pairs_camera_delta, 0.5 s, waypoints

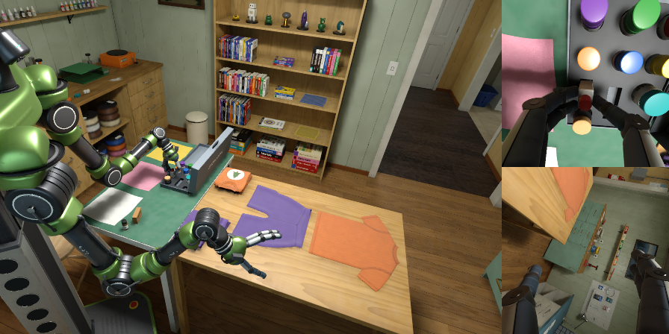R 57 279 944, 92 21 33, 29 -94 -19, 126, tips 0 -75 146, 12 74 147, -12 74 147. L -444 26 1684, -7 81 58, 94 24 -23, 16, tips 0 16 145, 12 -16 147, -12 -16 146. Base. Camera 1895, 6 -81 -58

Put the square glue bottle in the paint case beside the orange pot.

R: position x=+0 y=+0 z=+0 | L: position x=-1 y=+13 z=+10 grip=-15 thumb thumb_x=+0 thumb_y=-7 thumb_z=-3 index index_x=+0 index_y=+7 index_z=-3 middle middle_x=+0 middle_y=+7 middle_z=-3 | base forward=+0 left=+0 turn_left=+0.0
